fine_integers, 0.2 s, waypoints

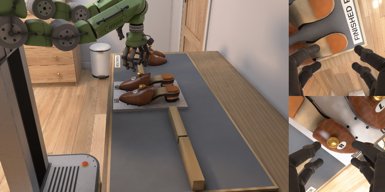R 445 -9 128, 0 0 -100, -73 -69 0, 54, tips 18 -36 147, 18 35 147, -18 35 146, -18 -35 146. L 422 413 128, 0 0 -100, -93 38 0, 61, tips 19 38 146, 18 -38 146, -18 -39 147, -18 38 147. Base. Camera 384 -1086 565, 8 87 -48, 100 -8 1
44505,-881,12796,-28830,12424,28,5434,1819,-3571,14686,1842,3462,14655,-1842,3499,14648,-1842,-3518,14643,42224,41268,12761,17538,-26059,-62,6089,1881,3844,14634,1842,-3845,14649,-1842,-3850,14662,-1842,3821,14674,0,0,0

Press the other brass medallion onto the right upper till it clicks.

44665,-4797,13343,-28213,13799,32,5927,1819,-3785,14681,1842,3769,14647,-1842,3827,14637,-1842,-3850,14632,42225,41248,12753,17540,-26062,-76,6070,1881,3821,14632,1842,-3881,14649,-1842,-3818,14659,-1842,3789,14670,18,12,3
